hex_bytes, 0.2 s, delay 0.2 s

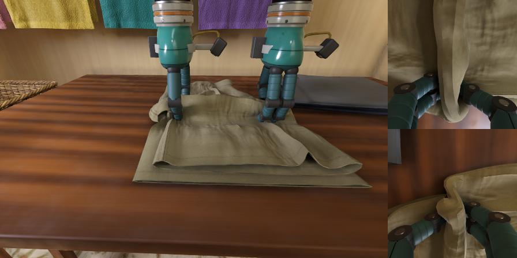R 141 147 317, 0 100 0, -3 0 -100, 4, tips 0 -12 142, 12 9 145, -12 9 145. L -29 146 322, 1 100 1, -4 1 -100, 5, tips 0 11 142, 12 -11 145, -12 -11 145. Base. Head 8 30. Camera 946, 0 50 87, 100 0 0

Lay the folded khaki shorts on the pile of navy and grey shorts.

8047FE77D81F7FE7FCFFF8008008008007F17F980080080080B7FE7718298097FFFFF8007F27F9800800800800800800800800800800800
